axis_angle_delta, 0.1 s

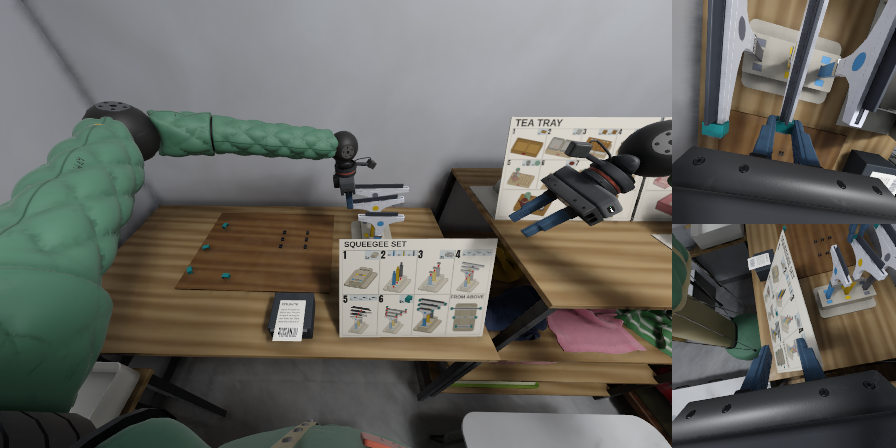R 531 -349 376, -5 61 -79, 100 9 0, 36. L 783 26 209, 1 -13 -99, -100 -9 0, 22. Base. Camera 143 6 698, 73 8 -68, 11 -99 0

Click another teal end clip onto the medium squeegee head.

right position: 0.1 -0.1 0.0; rotation: -0.89 0.42 0.18 0.1
left position: -0.1 -0.1 -0.1; rotation: 0.68 0.73 -0.02 0.1; gripper: 0.0
base: 0.0 0.0 0.0
